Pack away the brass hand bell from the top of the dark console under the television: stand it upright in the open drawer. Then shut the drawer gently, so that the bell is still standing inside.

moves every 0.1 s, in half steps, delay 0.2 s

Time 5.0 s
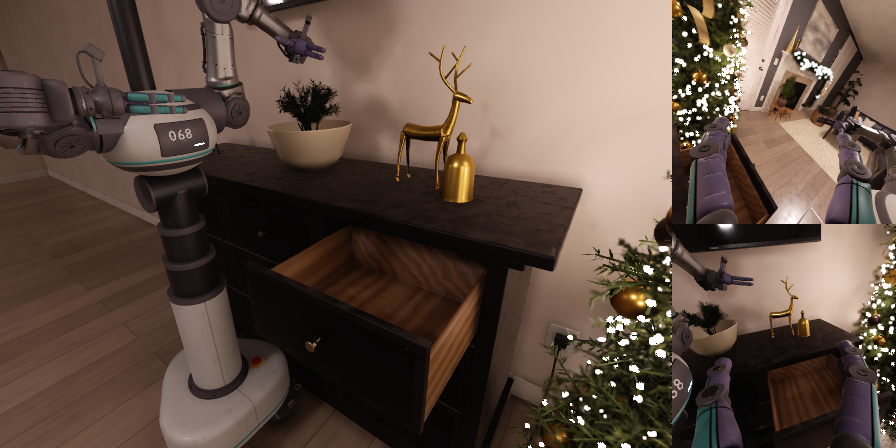C524 R441508383578507563562504422083t500450596i508549597m492549597e352506355 L484486459512507401407466486083t500550596i508451597m492451597e438460470

hold
R500504500 L500504500
R500516500e500516500 L500516500e500516500
R500532500e500534500 L500532500e500534500
R500546500e500544500 L500546500e502544501
R500550500e500546500 L500552500e504544501
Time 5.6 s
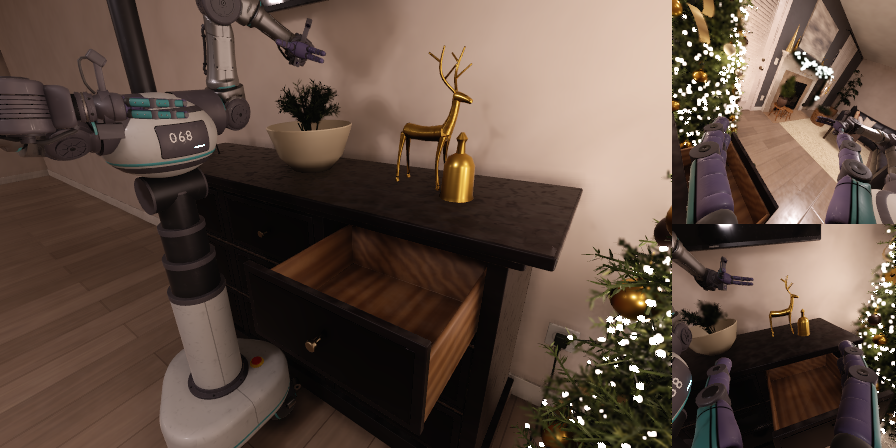C524 R441511383578507563562504422083t500450596i508549597m492549597e352507354 L484489459512507401407466486083t500550596i508451597m492451597e438461470

R499548502e500546500 L500548500e502542501
R499544502e500542500 L499544502e502542501
R500540500e500540500 L499540502e500542500
R500540500e500542500 L500540500e500542500
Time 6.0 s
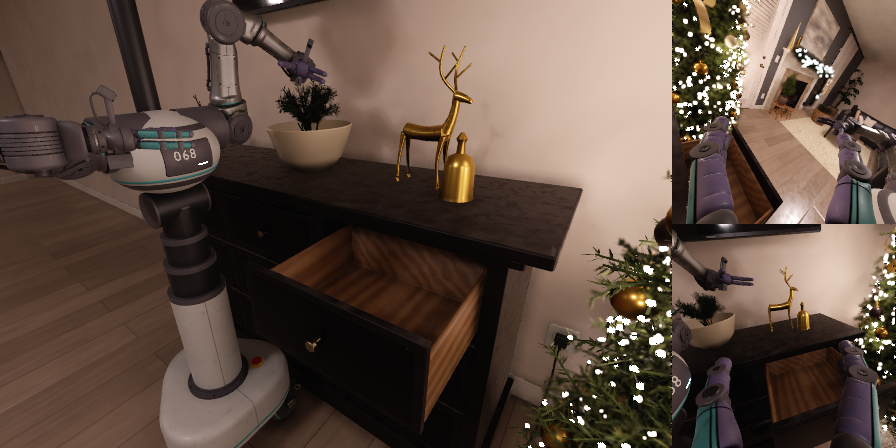C524 R441522383578507563562505422083t500450596i508549597m492549597e352517354 L484500458512507401407466486083t500550596i508451597m492451597e439471470

R500540500e500542500 L500538500e498542499
R500534500e500538500 L500534500e496542499
R500520500e500528500 L500520500e494534498
hold
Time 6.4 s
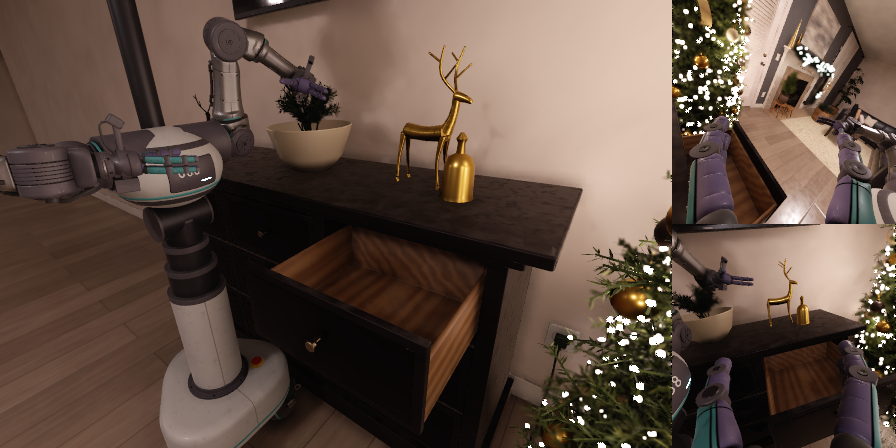C524 R441531383578507563562504422083t500450596i508549597m492549597e352526354 L484508459512507401407466486083t500550596i508451597m492451597e439480470

hold
hold
hold
hold
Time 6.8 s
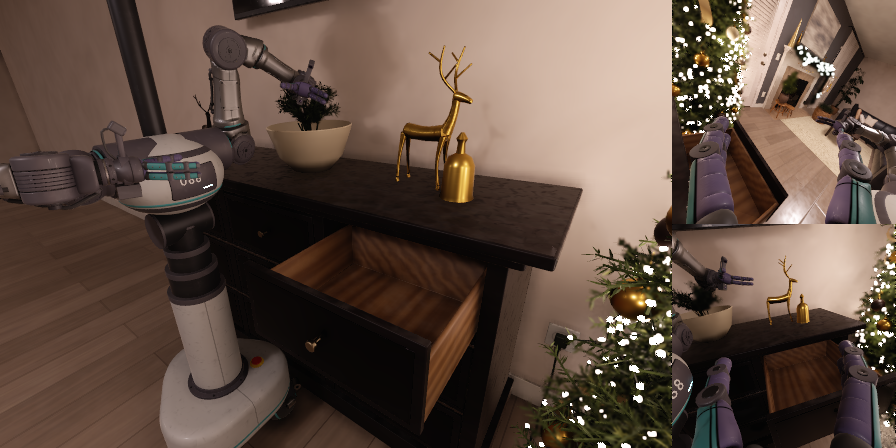C524 R441532383578507563562504422083t500450596i508549597m492549597e352530355 L484510459512507401407466486083t500550596i508451597m492451597e438484470

L500502500
L505506498504498501500
L517514496509496504500e506502500
L528524494514494508500e511502504
L538534491520492510500e518502503
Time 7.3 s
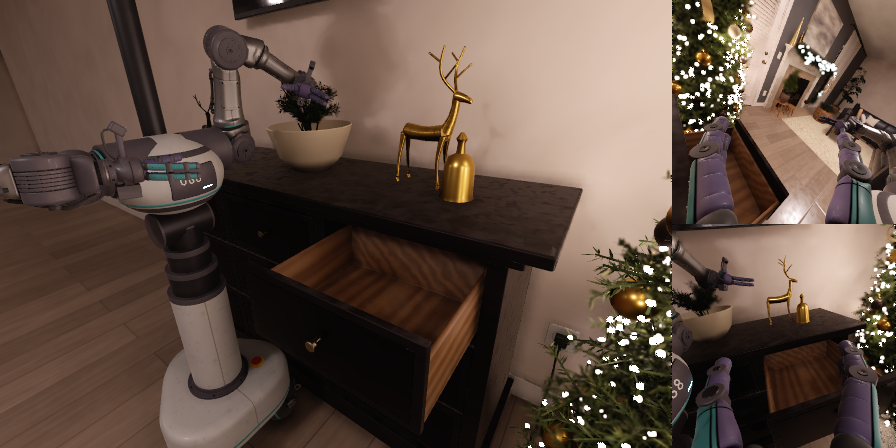C524 R441532383578507563562504422083t500450596i508549597m492549597e352530355 L485511458513509401407466484083t500550596i508451597m492451597e439484470

L550544487525490512500e523504500
L560552484530486511500e528506500
L568560485535482509500e532508499
L574566485538480508500e535508498
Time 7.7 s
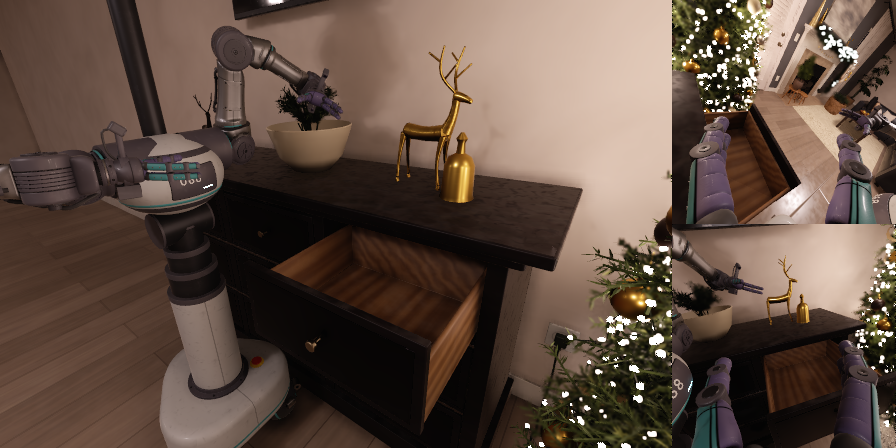C524 R441532383578507563562504422083t500450596i508549597m492549597e352530355 L494520456518526405411462473083t500550596i508451597m492451597e442485470

L581568484538478506500e539512500
L586568483538474502500e540514500
L587564484536472496500e540516500
L589558485533468491500e540518500
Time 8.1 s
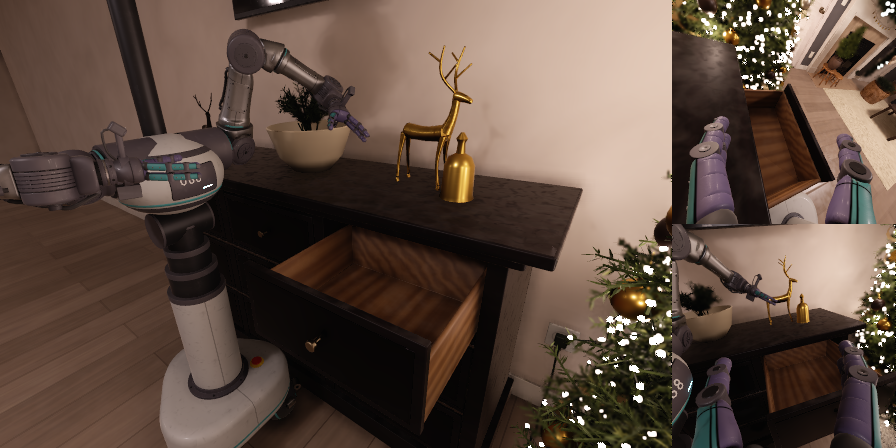C524 R441532383578507563562504422083t500450596i508549597m492549597e352530355 L511534452529552420419469450083t500550596i508451597m492451597e450487470

L592548484530464488500e540520502
L590538483525462484500e540522502
L587526486520460480500e540524502
L582514488515458478500e537524503
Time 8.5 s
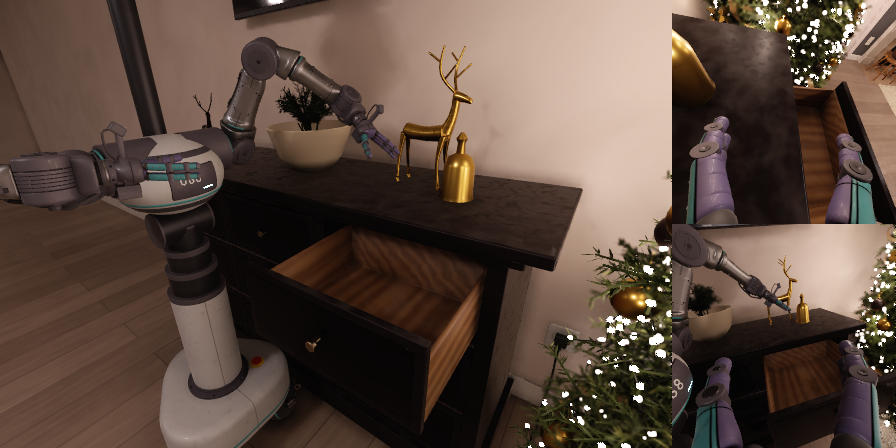C524 R441532383578507563562504422083t500450596i508549597m492549597e352530355 L531546449550565443433488427083t500550596i508451597m492451597e459491471

L576502492509456476500e535526505
L567494498505454476500e532526506
L558486505500452477500e531524508
L551480511498454478500e529524509
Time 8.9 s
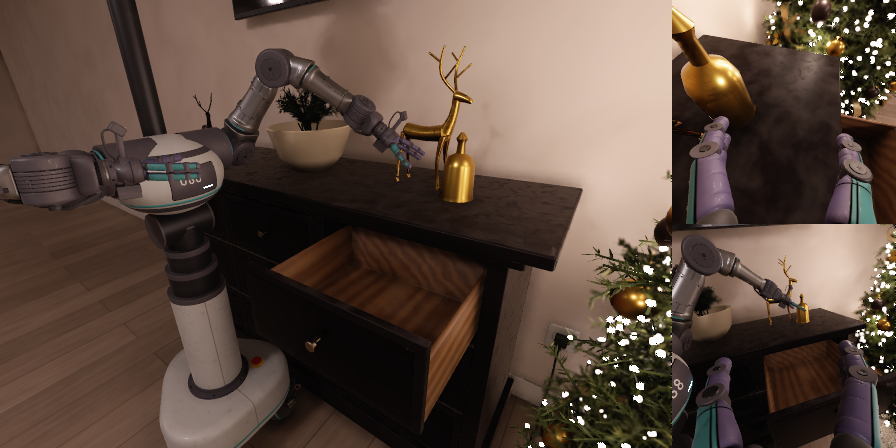C524 R441532383578507563562504422083t500450596i508549597m492549597e352530355 L548549447574560469458505409083t500550596i508451597m492451597e467496471

L540480518495456479500e525524507
L531482520494458481500e521522506
L524480522493462485500e519518505
L517482523492466486500e516514504
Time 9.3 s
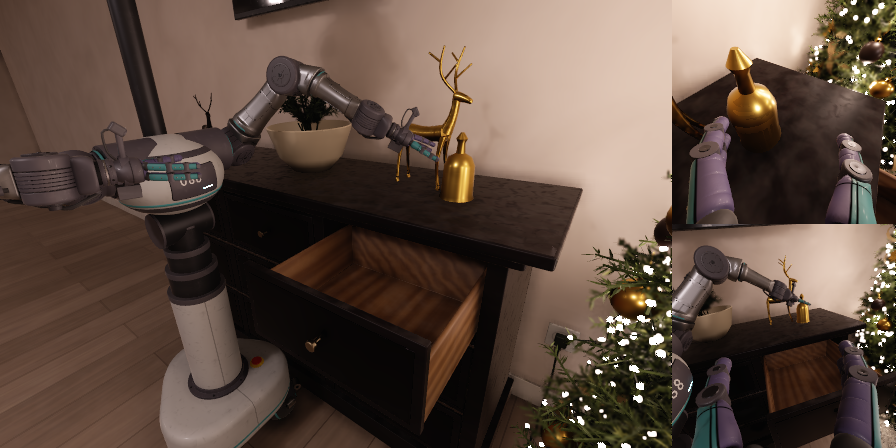C524 R441532383578507563562504422083t500450596i508549597m492549597e352530355 L558545450588546495491506401083t500550596i508451597m492451597e473501473

L511488521495472490500e512512502
L507490515497480492500e507510503
L502494511498486495500e506508502
hold
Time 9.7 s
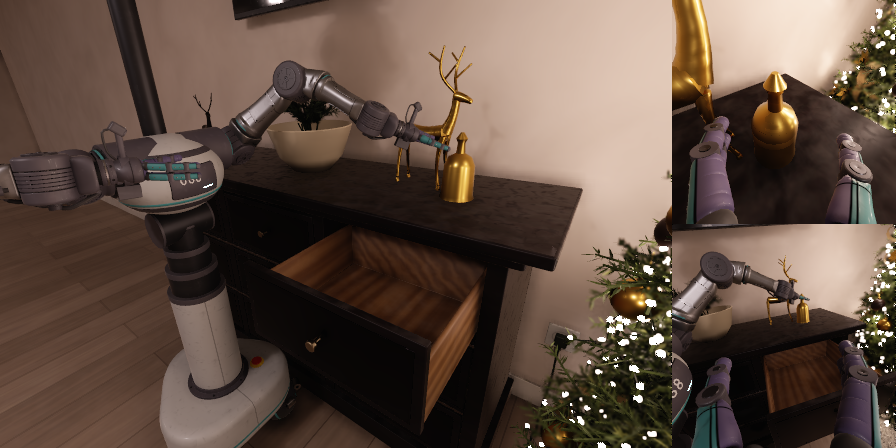C524 R441532383578507563562504422083t500450596i508549597m492549597e352530355 L562542455591539515515501401083t500550596i508451597m492451597e477505474

hold
L500500500
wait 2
L512514502
L526530504
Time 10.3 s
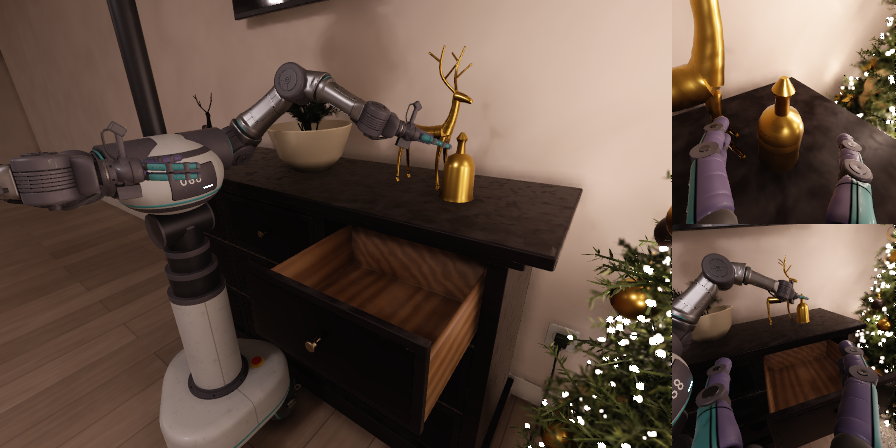C524 R441532383578507563562504422083t500450596i508549597m492549597e352530355 L562541456591537518519500402083t500550596i508451597m492451597e477506474

L536542505
L540546507
L540548507
L538548506
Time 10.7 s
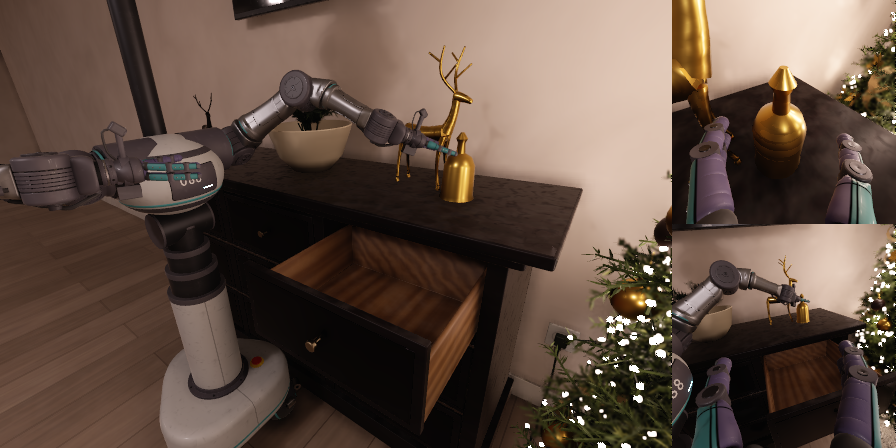C524 R441532383578507563562504422083t500450596i508549597m492549597e352530355 L567547457591537518519500402083t500550596i508451597m492451597e481511472

L532540506
L526528506
L514514503
hold
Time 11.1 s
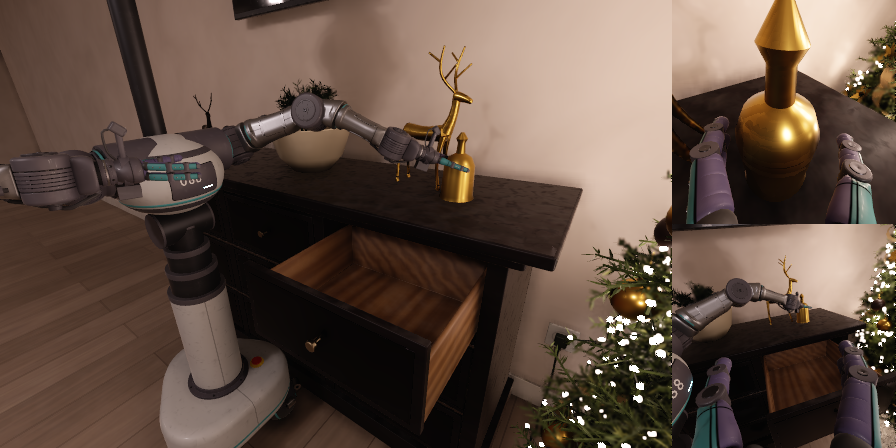C524 R441532383578507563562504422083t500450596i508549597m492549597e352530355 L575557458591537518520500402083t500550596i508451597m492451597e487524470

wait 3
Lt500498500i500502500m500502500
Lt500495500i500505500m500505500
Lt500495500i500505500m500505500
Lt500495500i500505500m500504500
Lt500496500i500499500m500499500
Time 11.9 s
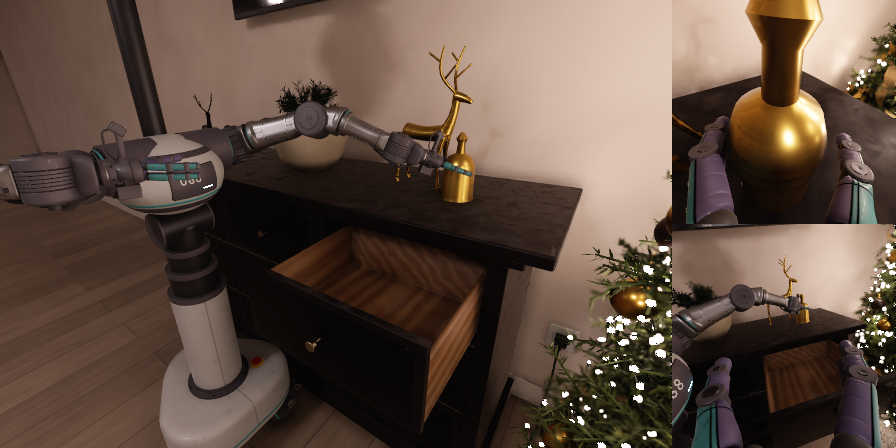C524 R441532383578507563562504422083t500450596i508549597m492549597e352530355 L577559458591537518519500402081t500547596i508454597m492454597e487527470

Lt500496500i500499500m500499500
hold
Lt500498500
Lt500498500
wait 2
Lt500499500
Lt500499500
hold
Lt500499500
Lt500499501i500504501m500504501
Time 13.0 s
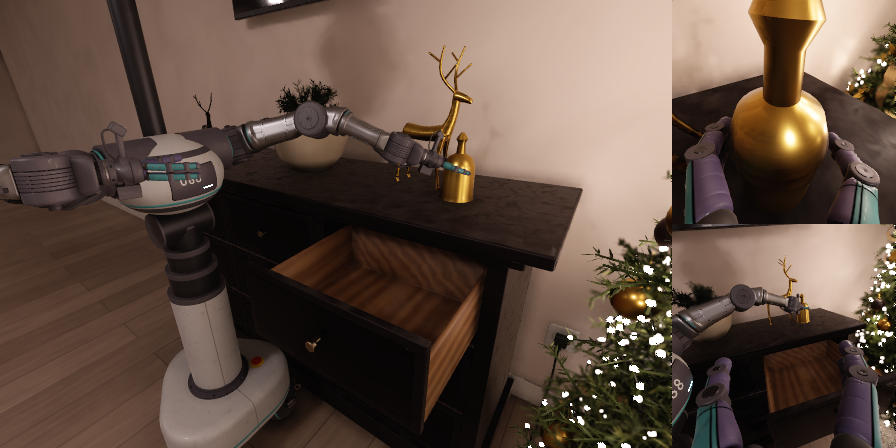C524 R441532383578507563562504422083t500450596i508549597m492549597e352530355 L577559458591537518519500402072t500538596i508454597m492454597e487527470

Lt500487501i500514503m500514503
Lt500501500i500503500m500503500
Lt500499500i500503501m500503501
Lt500484500i500514502m500514502
Lt500469496i500525502m500525502
Lt500465493i500529500m500529500
L498498499t500466492i500529499m500530499
L494480493t500466492i500530499
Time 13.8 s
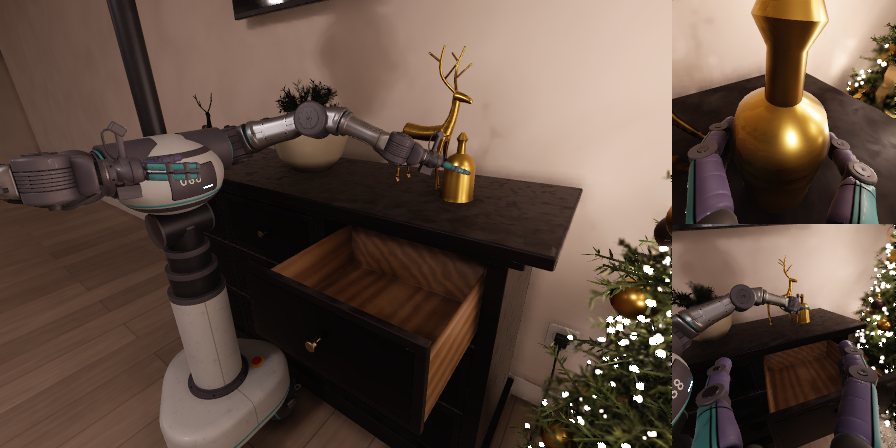C524 R441532383578507563562504422083t500450596i508549597m492549597e352530355 L576559459591537518520500402067t500536597i508458598m492458598e487527470

L487460484i500529499
L470458467498502499500
L451470449498506499500
L435482435500508500500
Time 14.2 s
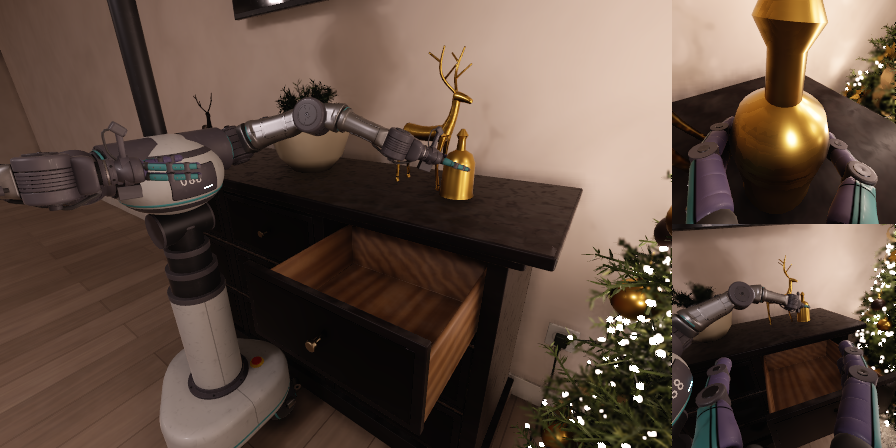C524 R441532383578507563562505422083t500450596i508549597m492549597e352530355 L575555457591537518519500402066t500536597i508458598m492458598e487524469

L426490425502510501500
L424494420500510500500
L424496420500510500500
L424496420500510500500
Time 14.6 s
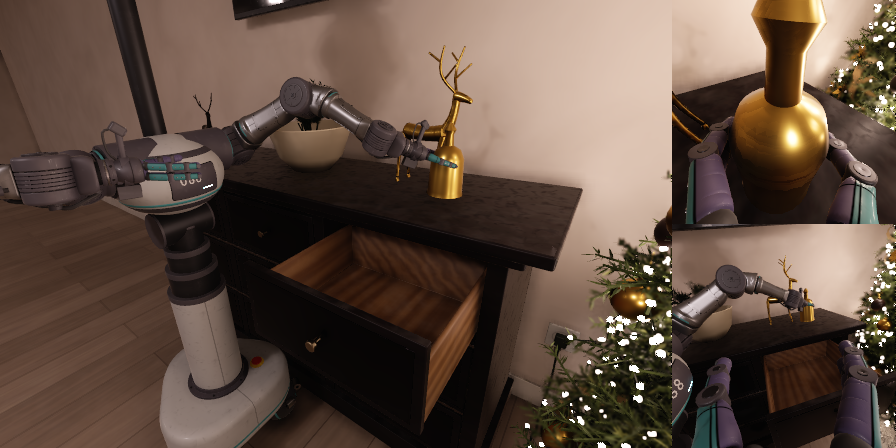C524 R441532383578507563562504422083t500450596i508549597m492549597e352530355 L562551443592538513514500401066t500536597i508458598m492458598e480512466

L424496420500510500500e461478455
L424498420500510500500
L424498420500510500500
L425508420500510500500
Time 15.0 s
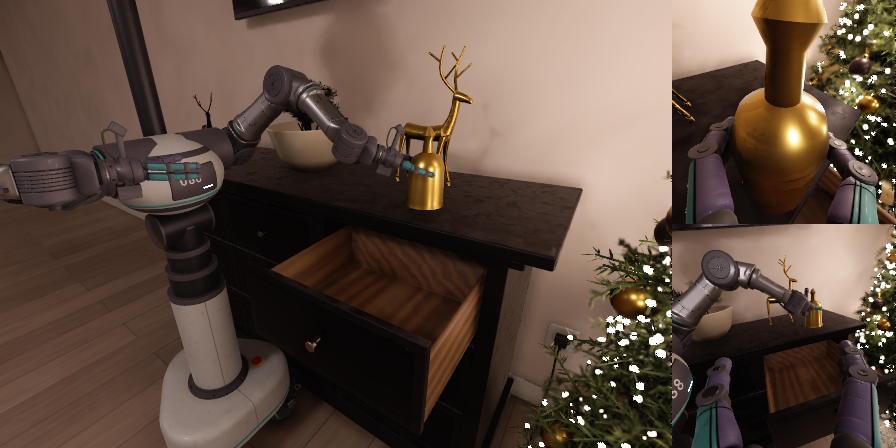C524 R441532383578507563562504422083t500450596i508549597m492549597e352530355 L546550426593537506506500400066t500536597i508458598m492458598e472507458

L428524425500510500500
L443554442500512500500
L460582464500514500500
L480600484500514500500
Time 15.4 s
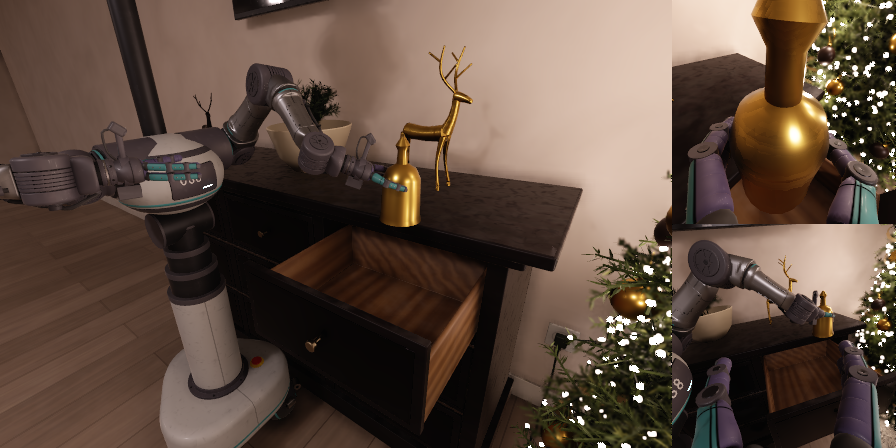C524 R441532383578507563562505422083t500450596i508549597m492549597e352530355 L530553408593537499499500400066t500536597i508458598m492458598e465506448

L496608500500510500500
L503610510500510500500
L505610510500510500500
L505608510500510500500
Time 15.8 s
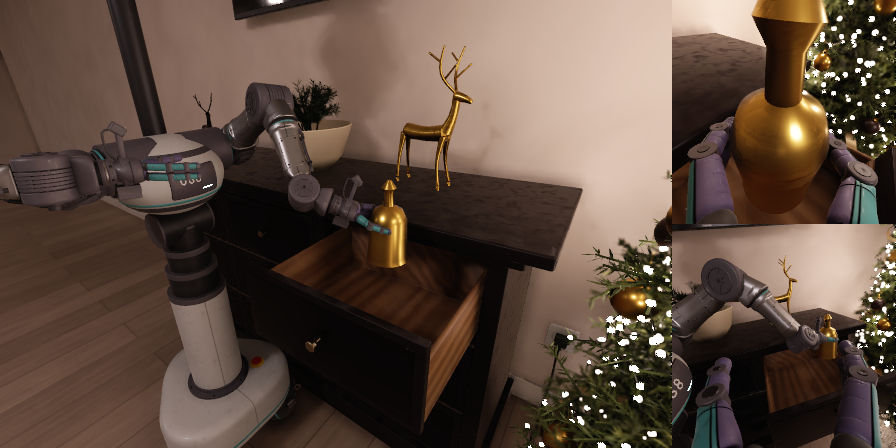C524 R441532383578507563562504422083t500450596i508549597m492549597e352530355 L525573404592537491490500401066t500536597i508458598m492458598e467517441

L504608512500510500500
L502606511500510500500
L503598510500508500500
L502574507500506500500
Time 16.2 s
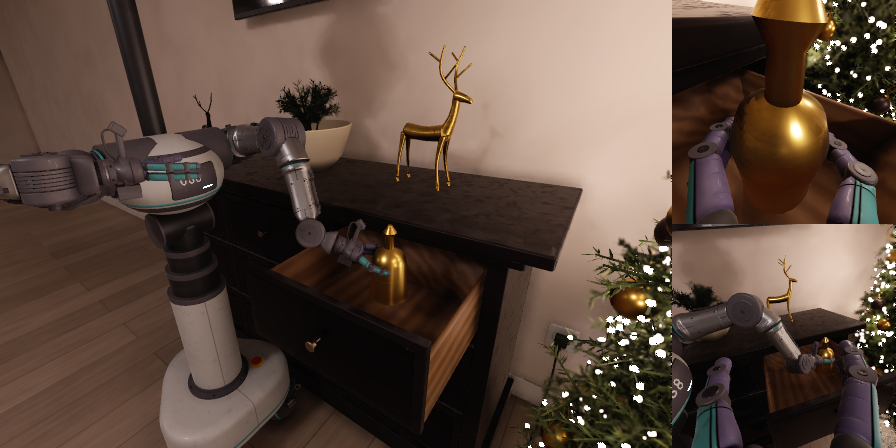C524 R441532383578507563562504422083t500450596i508549597m492549597e352530355 L526597406591537484482500402066t500536597i508458598m492458598e472534439

L500550504500506500500
L499524502
L499506502
hold
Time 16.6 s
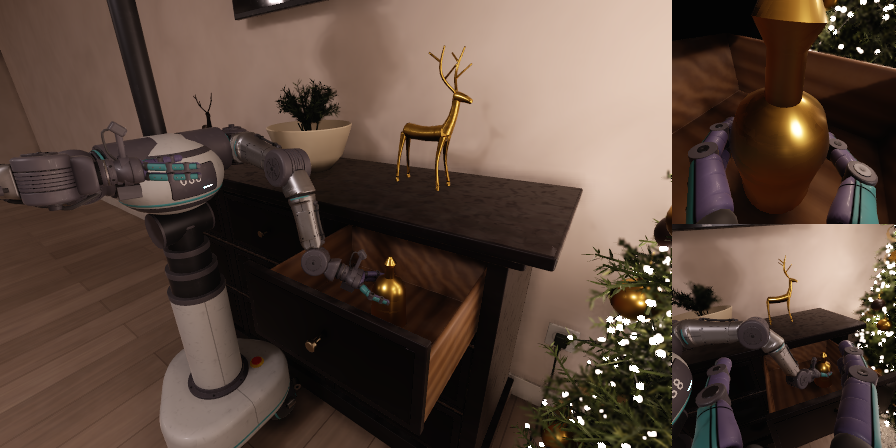C524 R441532383578507563562504422083t500450596i508549597m492549597e352530355 L526614407590537479477500403066t500536597i508458598m492458598e473550439

hold
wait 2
L500508500
L500520500
L500526500
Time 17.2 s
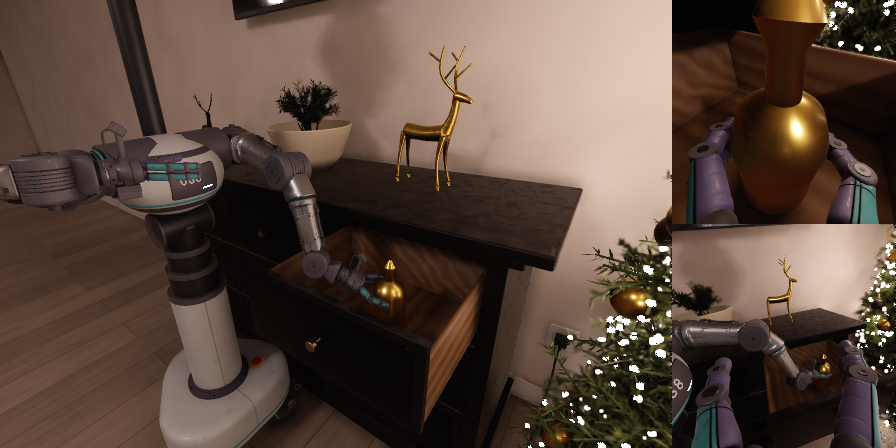C524 R441532383578507563562504422083t500450596i508549597m492549597e352530355 L526615407590537478477500403066t500536597i508458598m492458598e473551440

L500528500
L498524499
L497516501
L499508502
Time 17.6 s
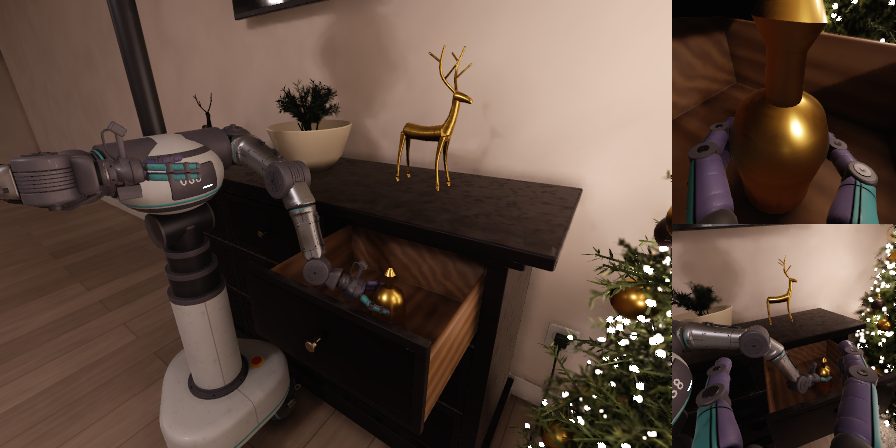C524 R441532383578507563562504422083t500450596i508549597m492549597e352530355 L527621407590537478477500403066t500536597i508458598m492458598e472557440

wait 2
L500502500t500473496i500522501m500522501
Lt500491500i500507501m500507501
L500500500499500502500t500501500i500499500m500499500
L499498502
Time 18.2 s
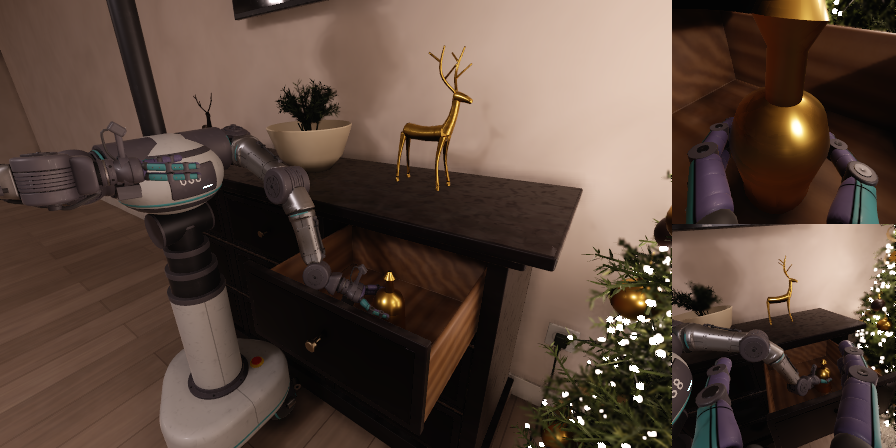C524 R441532383578507563562504422083t500450596i508549597m492549597e352530355 L526622407590537478477500403067t500536597i508458597m492458597e471559441

L497496501t500501500
L497494501i500500501m500500501
L493488502t500502501i500497501m500497501
L490480503t500509500i500496500m500496500
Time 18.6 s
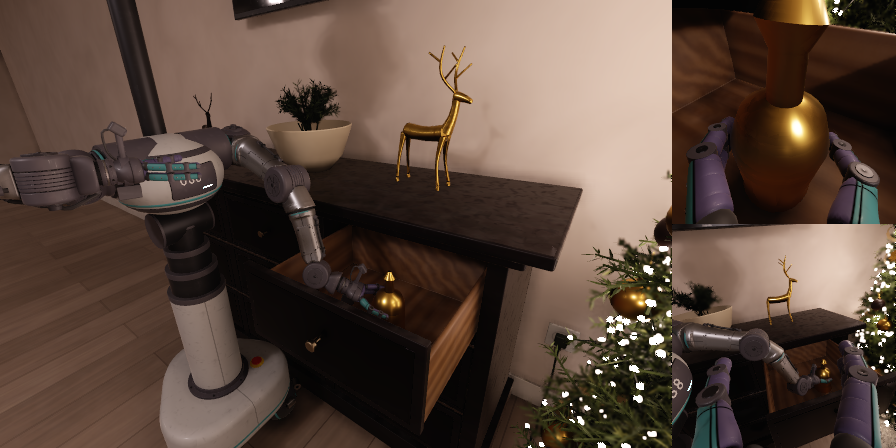C524 R441532383578507563562504422083t500450596i508549597m492549597e352530355 L526622407590538478477500403071t500539597i508456597m492456597e471559441

L483464504t500511499i500496499
L474446505m500498499e496428483
Re500500500 L466428506e491412484
L457416505502500501500
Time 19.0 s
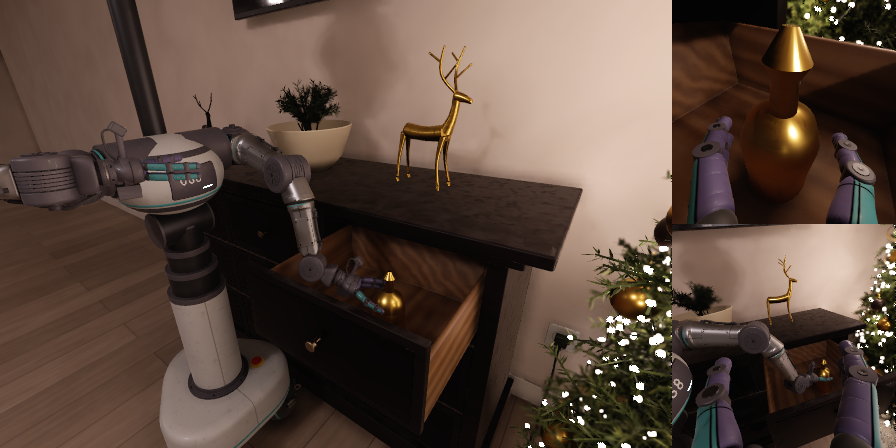C524 R441532383578507563562504422083t500450596i508549597m492549597e352530355 L523616408590538478477500403083t500548596i508452597m492452598e472552439

L447414499505500508500i500499500
L438416494510500514500e485402511
L432418487511500515500e480408518
L430420482511502517500
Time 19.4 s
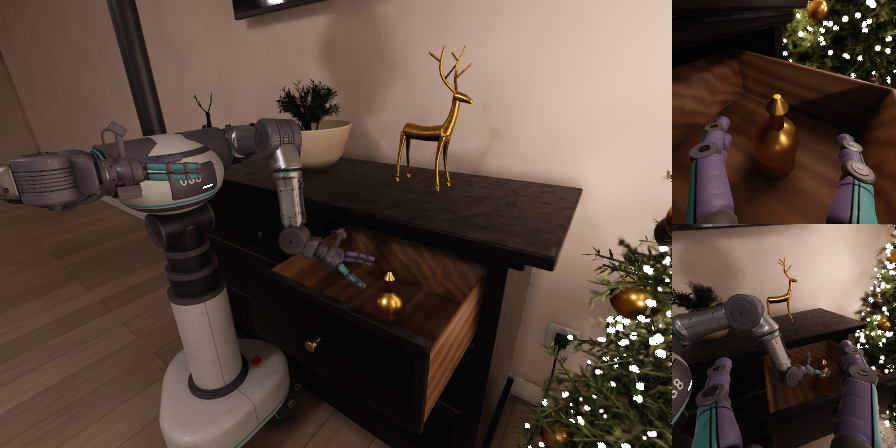C524 R441532383578507563562504422083t500450596i508549597m492549597e352530355 L513599408588542479476501403083t500550596i508451597m492451597e469532437

L423430473511502517500
L417444464511502517500e466452506
L415466453511502517500e477480498
L415482442511502517500e487506484
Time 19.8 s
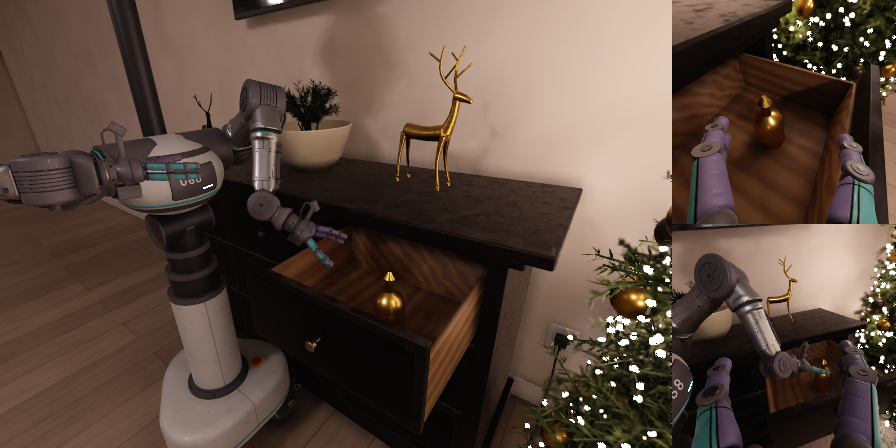C524 R441532383578507563562504422083t500450596i508549597m492549597e352530355 L497583403583554482475506403083t500550596i508451597m492451597e463514440

L413494435511502517500e494528476
L413498435511500517500e500546472
L415504436511500517500e496560466
L421512438510502519500e487568461
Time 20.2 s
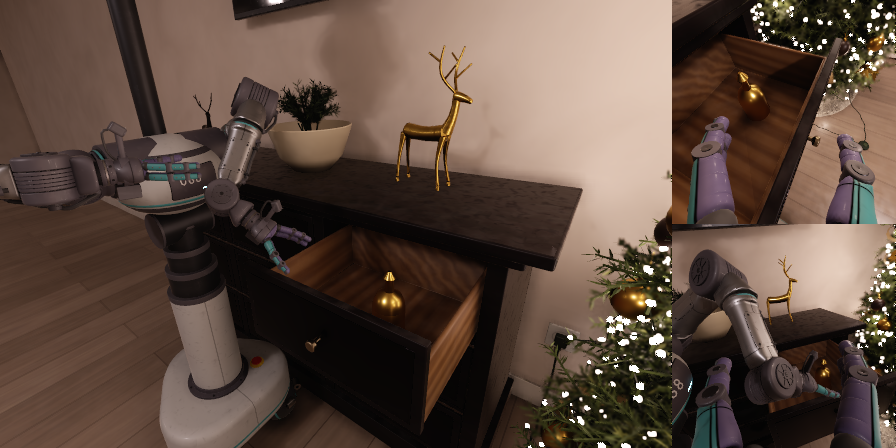C524 R441532383578507563562505422083t500450596i508549597m492549597e352530355 L478580391575565486472511405083t500550596i508451597m492451597e459514437

L434540449512502519500e486584465
L453570467512502519500e489594472
L480590486510502519500e499588487
L497592501509502516500e502570494
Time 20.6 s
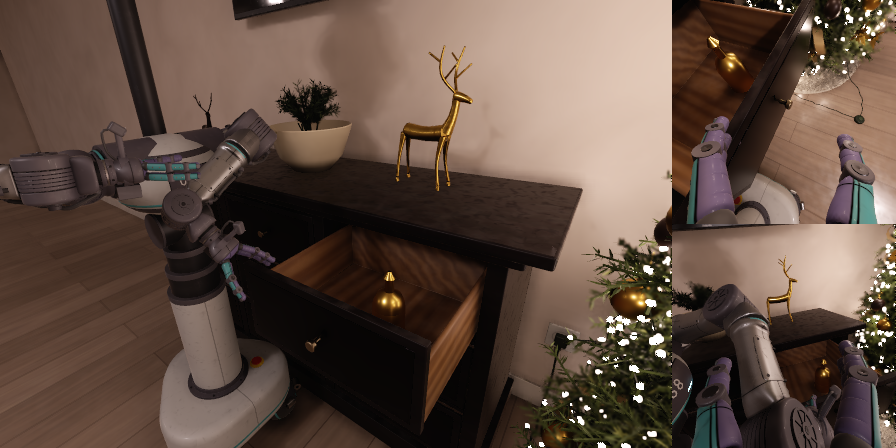C524 R441532383578507563562504422083t500450596i508549597m492549597e352530355 L462586379565576492470515406083t500550596i508451597m492451597e457529430

L504576506507502511500e500550500
L502552505505500508500e499536502
L501526503
hold
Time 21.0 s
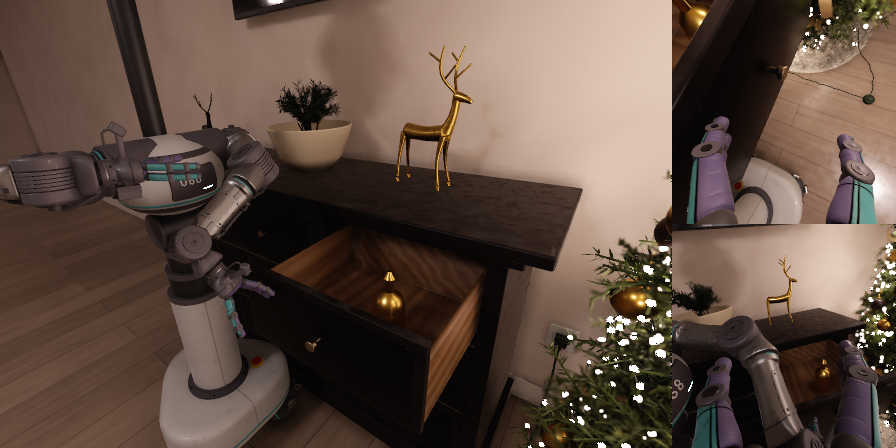C524 R441532383578507563562504422083t500450596i508549597m492549597e352530355 L461603379556583496467518407083t500550596i508451597m492451597e457545428

hold
hold
L507498509
L514500518
L519500522
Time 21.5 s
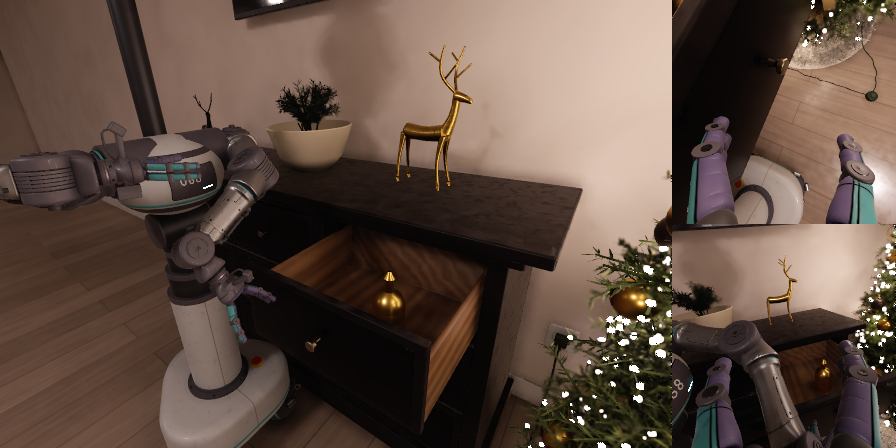C524 R441532383578507563562504422083t500450596i508549597m492549597e352530355 L461606379555583497467518407083t500550596i508451597m492451597e456547428

L519498524
L522498527
L528500532501498498500i500496498
L536502539499494497500i500494497m500498499
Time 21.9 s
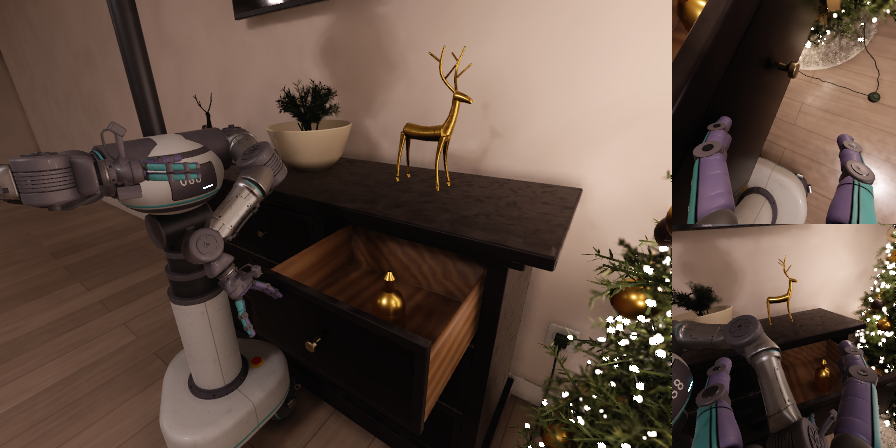C524 R441532383578507563562504422083t500450596i508549597m492549597e352530355 L464605383555583496467518407083t500550596i508454598m492451597e461545430

L540502547500494496500i500493497
L544502553501494496500i500492497m500497499
L546500554501494496500i500491496
L546500554500492496500i500490496m500496499
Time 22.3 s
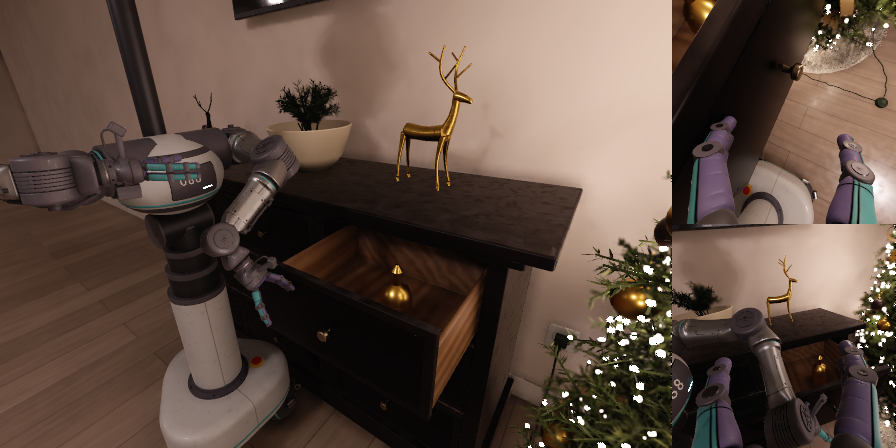C524 R441532383578507563562504422083t500450596i508549597m492549597e352530355 L471606391557582498470518406083t500550596i508456598m492453597e468543435

L546500554500492496500i500489496
L545500556501494496500i500489496
L545500556501494496500i500489495
L546500554501492496500i500489495m500501500
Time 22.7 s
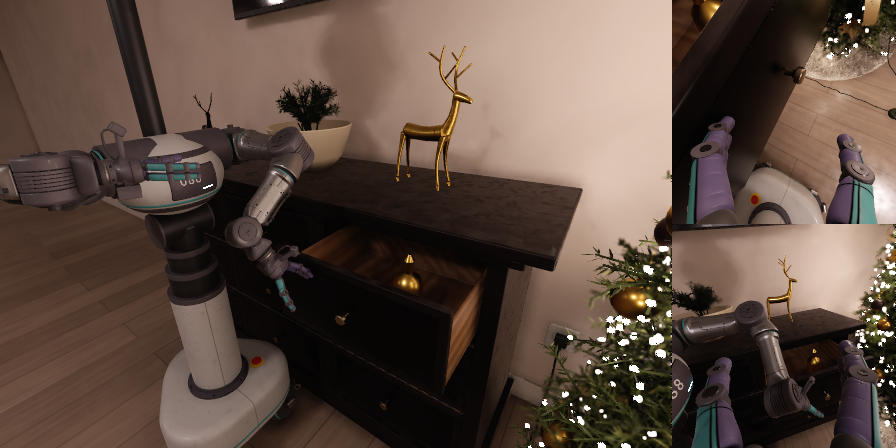C524 R441532383578507563562504422083t500450596i508549597m492549597e352530355 L481606402559581501475519405083t500550596i508455598m492451597e476540443

L546500554500492496500i500488494
L546500554500494496500
L545500556501494496500
L545500556501492496500i500488494
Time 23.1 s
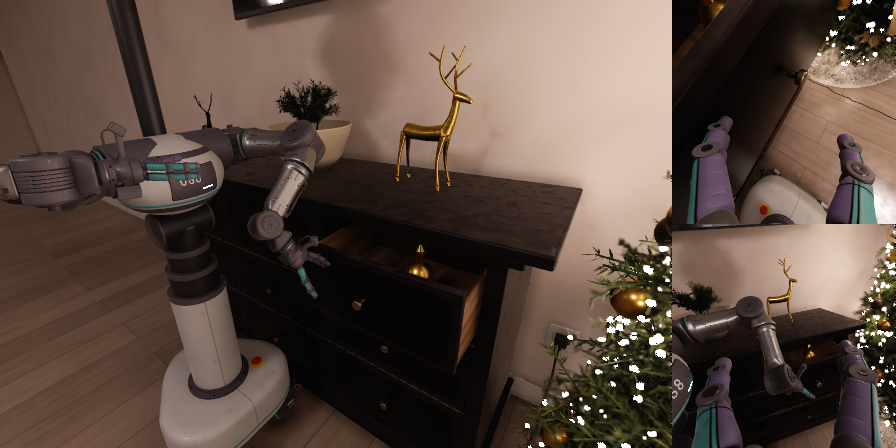C524 R441532383578507563562504422083t500450596i508549597m492549597e352530355 L490606414561579504480520404083t500550596i508453598m492450597e482537451

L544500553500492496500
L541500550500494496500
L538500547501494496500
L533498538501494498500
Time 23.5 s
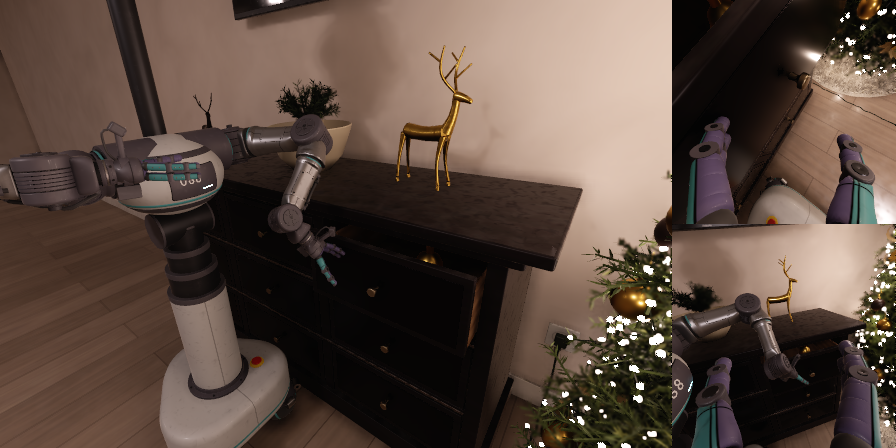C524 R441532383578507563562504422083t500450596i508549597m492549597e352530355 L500606425563577507486520403083t500550596i508451597m492451597e487536461

L525498529
L517500522501498498500i500493496
L511500515i500494497
L510500512
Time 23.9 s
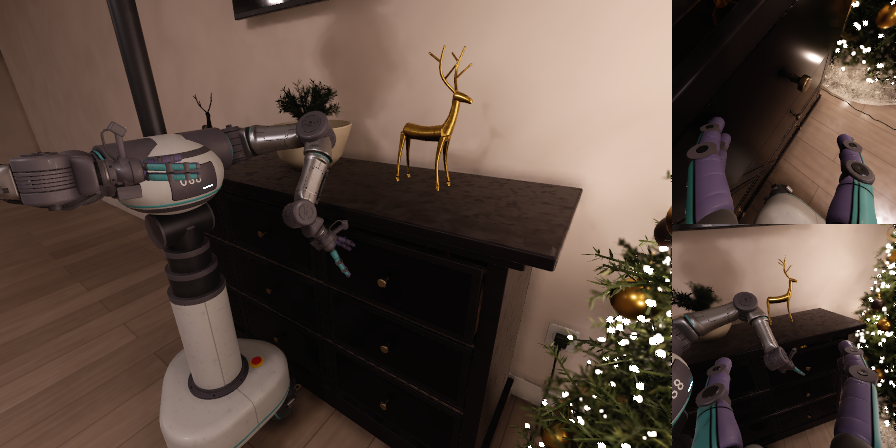C524 R441532383578507563562504422083t500450596i508549597m492549597e352530355 L507606433564576510489521403083t500550596i508448595m492451597e489535468

L508498512i500495498
L508498512i500496498
L509500510i500497498e503502514
L508500507e503504514
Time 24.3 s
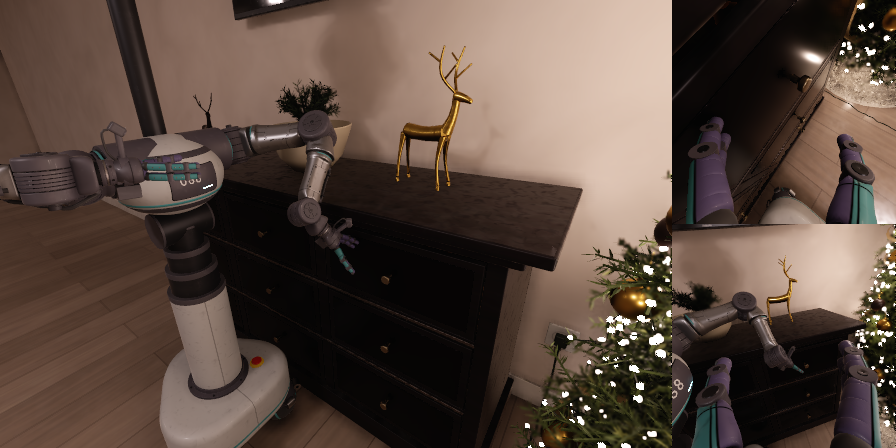C524 R441532383578507563562504422083t500450596i508549597m492549597e352530355 L509606436564576510490521403083t500550596i508447596m492451597e489534470

Li500496497
Li500494497
hold
L504502501
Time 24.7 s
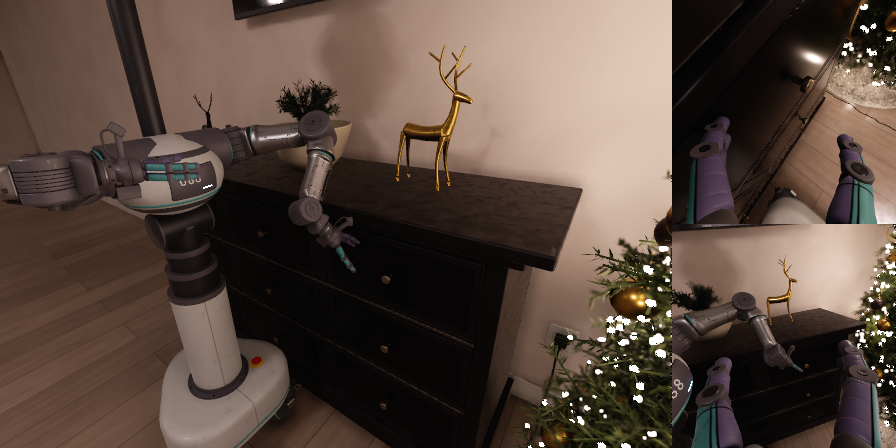C524 R441532383578507563562504422083t500450596i508549597m492549597e352530355 L509606437564576511491522403083t500550596i508451597m492451597e489535472

L493498491
L477492476
L459480463i500498499
L445470458i500503502
